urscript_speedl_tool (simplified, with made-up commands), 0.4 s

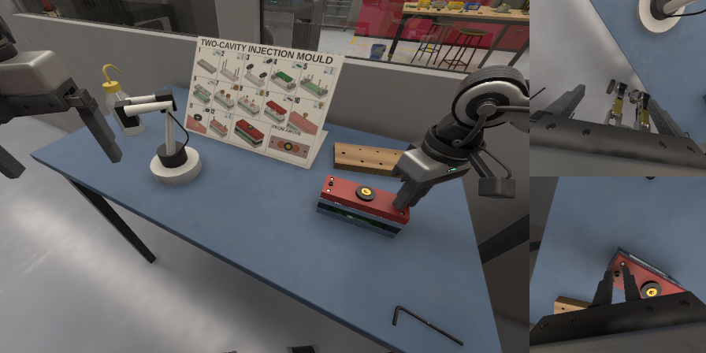R 276 323 250, 0 100 0, -95 0 -31, 19. L -269 182 212, 0 100 0, 97 0 26, 110. Base. Camera 1253, 0 71 70, 100 0 0

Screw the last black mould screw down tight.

right: speedl(in_tool([0.000, 0.000, -0.001, 0.00, 0.00, -0.77]), a=5)
right: rq_move(212)
left: speedl(in_tool([0.000, 0.000, 0.000, 0.00, 0.00, 0.00]), a=5)
left: rq_move(0)
set_base([0.000, 0.000, 0.000])
